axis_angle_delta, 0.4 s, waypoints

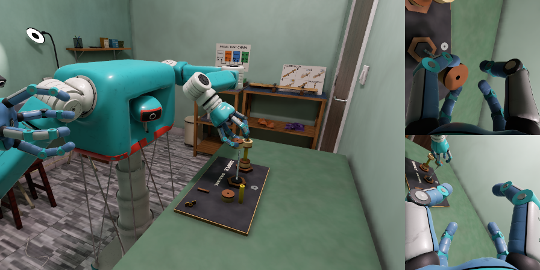R 237 -442 328, 72 69 -7, 69 -72 -1, 76, tips 0 -45 123, 44 0 123, 0 44 123, -44 0 123. L 475 -24 189, 72 8 -69, 41 76 51, 42, tips 0 23 121, 32 0 123, 0 -32 123, -21 0 121. Base. Camera 603 -717 469, -33 87 -37, 93 37 3

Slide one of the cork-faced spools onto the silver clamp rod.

right position: 0.0 0.0 0.0; rotation: -0.46 -0.88 -0.15 0.1; thumb: 0.0 0.0 0.0; index: 0.0 0.0 0.0; middle: 0.0 0.0 0.0; ring: 0.0 0.0 0.0
left position: 1.0 0.1 -1.1; rotation: -0.51 0.84 -0.16 0.5; gripper: 2.7; thumb: 0.0 0.0 0.0; index: -1.0 0.0 -0.2; middle: 0.0 1.0 -0.2; ring: 0.0 0.0 -0.1
base: 0.0 0.0 0.0
